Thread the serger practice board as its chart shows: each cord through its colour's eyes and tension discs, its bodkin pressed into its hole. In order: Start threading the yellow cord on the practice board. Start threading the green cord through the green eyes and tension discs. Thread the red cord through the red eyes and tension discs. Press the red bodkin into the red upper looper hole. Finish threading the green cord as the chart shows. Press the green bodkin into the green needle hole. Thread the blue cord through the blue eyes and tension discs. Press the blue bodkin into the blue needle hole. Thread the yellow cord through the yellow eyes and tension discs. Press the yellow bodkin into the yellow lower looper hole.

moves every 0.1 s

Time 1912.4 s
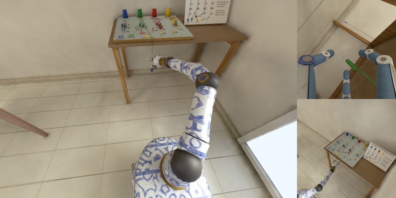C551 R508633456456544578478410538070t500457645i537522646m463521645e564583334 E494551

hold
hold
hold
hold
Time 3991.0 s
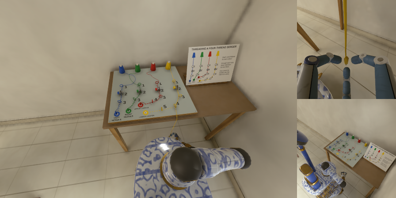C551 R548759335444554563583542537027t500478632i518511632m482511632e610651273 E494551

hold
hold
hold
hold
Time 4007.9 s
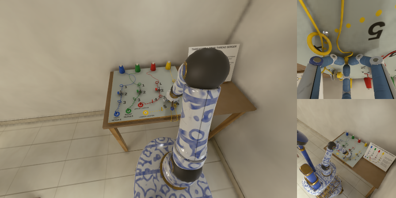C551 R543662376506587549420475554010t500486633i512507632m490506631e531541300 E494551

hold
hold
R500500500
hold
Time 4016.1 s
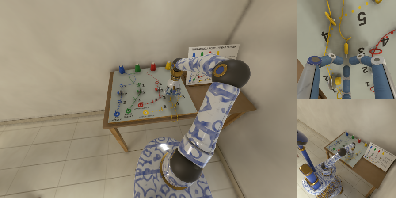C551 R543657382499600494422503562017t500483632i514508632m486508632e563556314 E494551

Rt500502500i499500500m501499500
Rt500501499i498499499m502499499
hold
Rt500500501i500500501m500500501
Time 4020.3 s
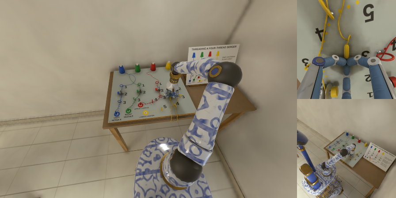C551 R543664383500600493419504559002t500491633i508505633m492505633e563562319 E494551

Rt500501499i499499499m501499499
Rt500502497i497498496m503498496
hold
Rt500503498i495497497m504498497
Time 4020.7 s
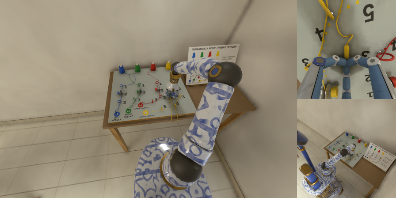C551 R543664383500600493419504559000t500492632i507504633m493504632e563562319 E494551

Ri496497498
hold
hold
hold
R500497500
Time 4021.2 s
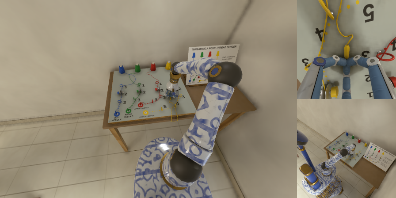C551 R543664383500600493419504559000t500492633i507504633m494504632e563562319 E494551

R500495500
R500494500
R500495500
R500495500
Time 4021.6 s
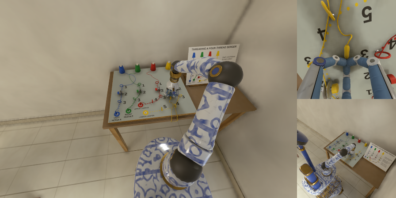C551 R543662383500600493419504559000t500492633i507504633m494504632e563561319 E494551

R500495500
R500496500
hold
hold
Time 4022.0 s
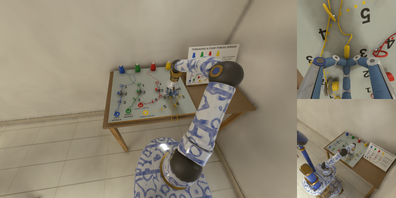C551 R543661383500600493419504559000t500492633i507504633m494504632e563560318 E494551

hold
hold
R501497500502501500500
R501494500503502499500
R501491499504502499500
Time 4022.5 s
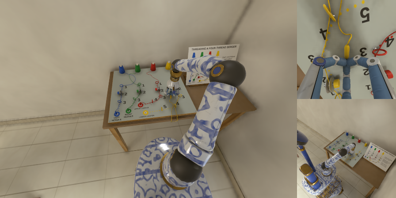C551 R543659383500600496420503560000t500492633i507504633m494504632e563559317 E494551

R501489499505502499500
R501486500507503499500
R501485500508504499500
R501484499508504499500
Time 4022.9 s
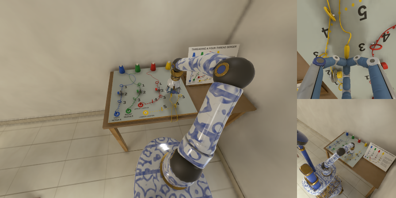C551 R544653383502600507423497564000t500492633i507504633m494504632e561553311 E494551

R502482499507504499500
R501482500506505499500
R501482501504507499500e495491488
R502482500503508499500e495493489
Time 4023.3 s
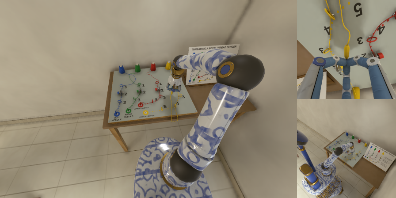C551 R545645383505599515429493570000t500492633i507504633m494504632e558547304 E494551

R503483500503508499500e493492490
R502483501503507498500e492492490
R502483501503507498500
R502482501503508499500
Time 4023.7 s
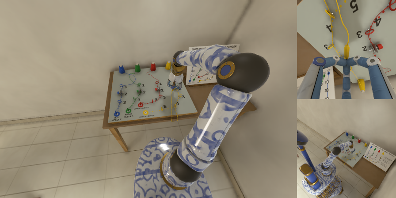C551 R546637384509598519438491578000t500492633i507504633m494504632e554543299 E494551

R502482501503508499500
R503483501503507498500
R503483501503507498500
R502482501503508499500
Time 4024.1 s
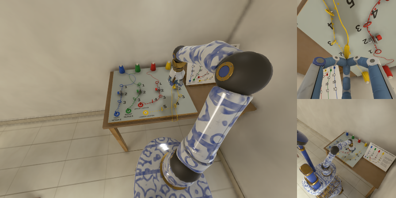C551 R547630384514597522447488584000t500492633i507504633m494504632e551541296 E494551

R502482501503508499500
R502483501503508498500
R502483502503507498500
R502483502503507498500
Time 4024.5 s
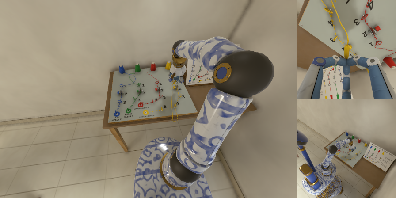C551 R548622385519595525457485589000t500492633i507504633m494504632e547539293 E494551

R502482502503508498500
R501482501503508498500
R501483502502507498500
R501483502502507498500
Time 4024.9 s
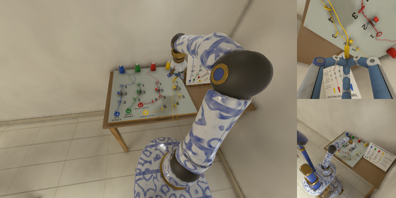C551 R549614386524593526467483593000t500492633i507504633m494504632e545538291 E494551

R501483502502508498500
R501482502502508498500
R501483503501508498500
R501483504501508498500
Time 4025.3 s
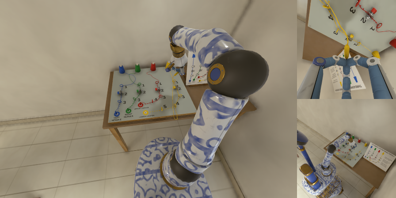C551 R550606387530592525478481596000t500492633i507504633m494504632e543538291 E494551

R500483504502508497500
R500483504502508497500
R500484505502508498500
R501484506502508498500
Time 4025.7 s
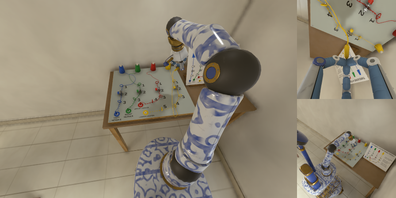C551 R550599389536590524489479597000t500492633i507504633m494504632e542539294 E494551

R500484507502508498500
R499485507502508498500
R500487507501508498500
R501488506500507498500
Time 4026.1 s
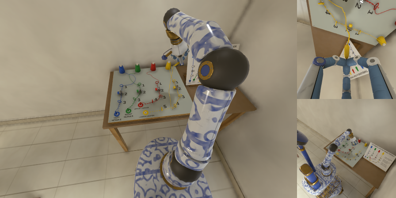C551 R550592392541589521500477597000t500492633i507504633m494504632e541541299 E494551

R500490506500506498500
R500492505501505498500
R500494504501504499500
R500496502501503499500
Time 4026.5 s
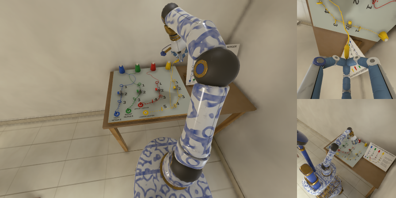C551 R550589394545588519506476597000t500492633i507504633m494504632e540543303 E494551

hold
hold
hold
hold
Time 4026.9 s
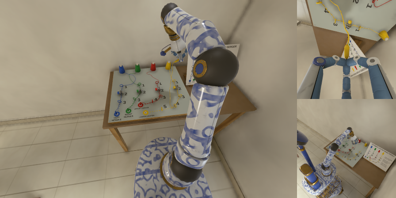C551 R550589394545587519507476597000t500492633i507504633m494504632e540543304 E494551

hold
hold
hold
hold
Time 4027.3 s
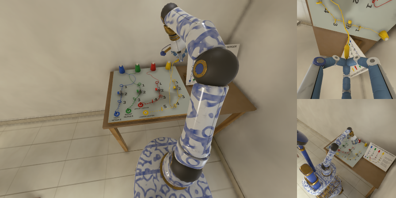C551 R550589394545587519507476597000t500492633i507504633m494504632e540543304 E494551

hold
hold
hold
hold
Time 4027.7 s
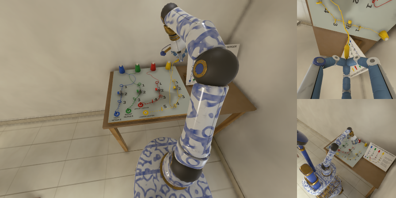C551 R550589394545587519507476597000t500492633i507504633m494504632e540543304 E494551

hold
hold
hold
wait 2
R501503500
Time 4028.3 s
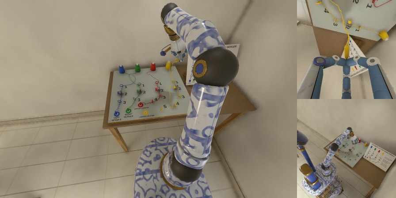C551 R550589394545587519507476597000t500492633i507504633m494504632e540543304 E494551

R503506501
R505508501499501501500
R505509501e506502503
R505511502500501501500
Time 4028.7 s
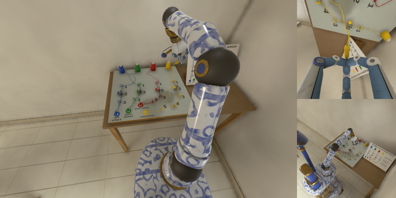C551 R552593394545588518508477597000t500492633i507504633m494504632e541544304 E494551

R506512502500502501500
R506513502
R506514502500501501500
R505514502500502501500
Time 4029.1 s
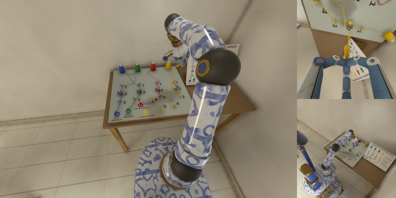C551 R555599395544588516511477597000t500492633i507504633m494504632e543544305 E494551

R504514503
R503514503500501501500
R502514503500502501500
R500514503499502501500
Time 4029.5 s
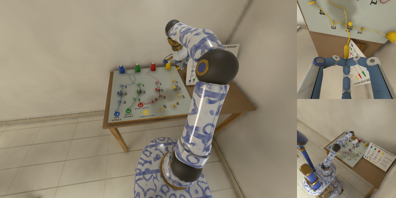C551 R556606397543589515514477596000t500492633i507504633m494504632e544546307 E494551

R498515503499502501500
R497514504500502501500
R496514504500502501500
R495514503500502501500
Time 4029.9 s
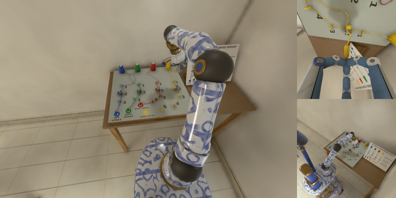C551 R554612398542590513517478596000t500492633i507504633m494504632e544548311 E494551

R495513503500502501500
R493512502500502501500
R492513501500502501500
R491513500499502501500
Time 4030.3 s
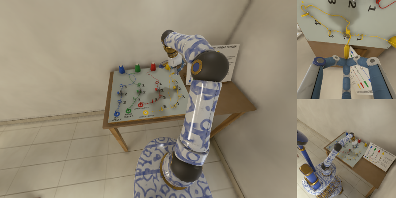C551 R551618399542590511520479596000t500492633i507504633m494504632e543550313 E494551

R491512498
R491511496500501501500
R491510495e501500500
R491510494500501501500
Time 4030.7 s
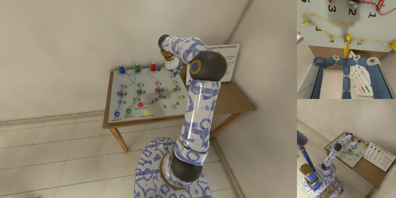C551 R547623397541591510522479595000t500492633i507504633m494504632e543550314 E494551

R492510492500502501500
R492509490
R492508490500501501500
R493508489499501501500
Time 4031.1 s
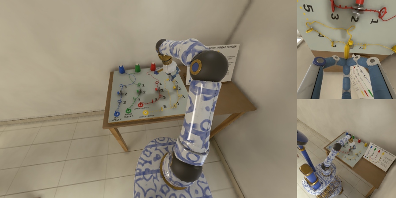C551 R544627393540591510524479595000t500492633i507504633m494504632e542549313 E494551

R495508489499501501500
R496508488t500504497i497497498
R497507487500501500500
R497507487
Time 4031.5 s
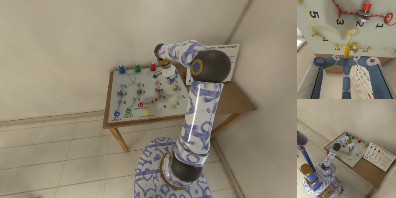C551 R542631388540591509526480595000t500492633i507504633m494504632e541547310 E494551

R498508487500501500500
R500507487
R501507487499501501500
R502507487
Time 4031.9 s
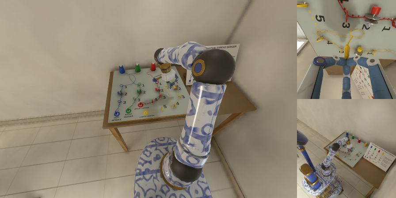C551 R542634382540591508527480594000t500492633i507504633m494504632e541545307 E494551

R503507487500501500500
R503507486
R503506487500501500500
R504506487
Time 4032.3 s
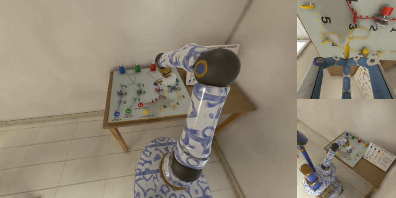C551 R543637376540591508528480594000t500492633i507504633m494504632e541543303 E494551

R504507487500501500500
R504507487
R504506487499501500500
R505506487499502500500
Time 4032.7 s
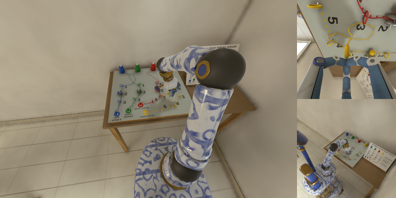C551 R545640370540591507529480593000t500492633i507504633m494504632e540541300 E494551

R505506487
R505507487500501500500
R504507487
R504507488500501500500
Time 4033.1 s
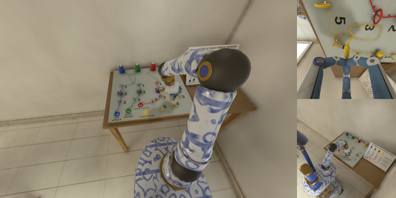C551 R547643364541591507531480593000t500492633i507504633m494504632e540540297 E494551

R504507488
R503508487499502500500
R502508487
R502507490
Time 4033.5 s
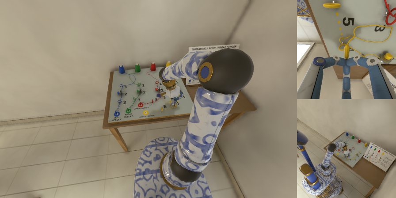C551 R548647359541591505532480592000t500492633i507504633m494504632e540539295 E494551

R502505491
R501505492500501500500e503499497
R501504494
R501502497
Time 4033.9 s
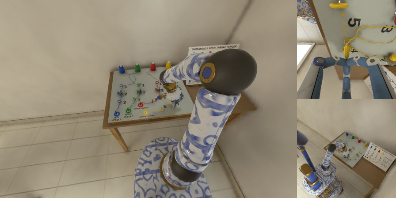C551 R549649356541591505533480592000t500492633i507504633m494504632e540538294 E494551

hold
R500500499
hold
hold
hold
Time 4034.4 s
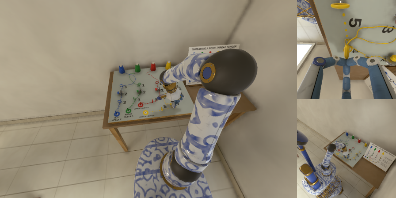C551 R549649356541591505533480592000t500492633i507504633m494504632e540538294 E494551

R499501498
R497503496501500499500
R495504494501499498500
R494504493500499498500
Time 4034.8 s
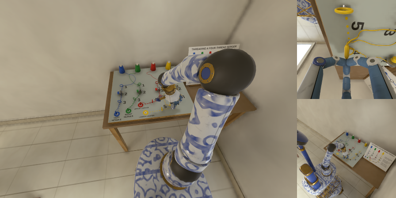C551 R547650354543590506532479592000t500492633i507504633m494504632e539538294 E494551

R493505494
R492506496500500499500
R492505497
R492504498
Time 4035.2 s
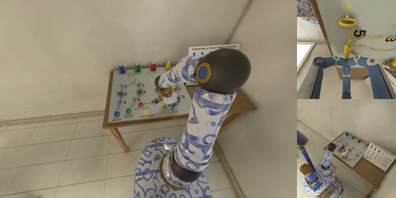C551 R544652352544590506532478592000t500492633i507504633m494504632e538539295 E494551

R493504499
R495503499
hold
hold
hold
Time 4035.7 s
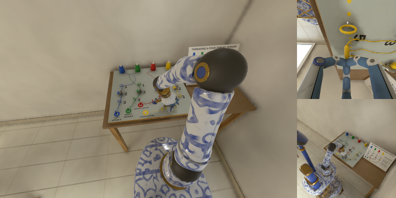C551 R542653352544590506532478592000t500492633i507504633m494504632e538539296 E494551

hold
R500500500500501500500
hold
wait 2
R498500500
